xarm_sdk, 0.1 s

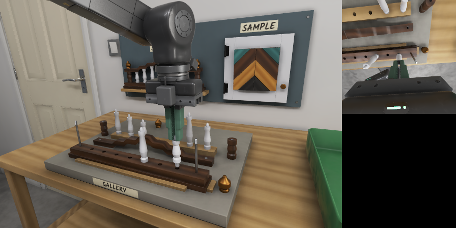R 298 -306 147, 0 0 -100, -40 -92 0, 6. Camera -130 -328 327, 95 7 -30, 5 -100 -5
arm.set_servo_cartesian([298.0, -305.8, 146.5, -179.9, 0.1, -23.4])
arm.set_gripper_position(49)

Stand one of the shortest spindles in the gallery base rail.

arm.set_servo_cartesian([298.1, -306.2, 142.3, -179.9, 0.1, -23.4])
arm.set_gripper_position(3)
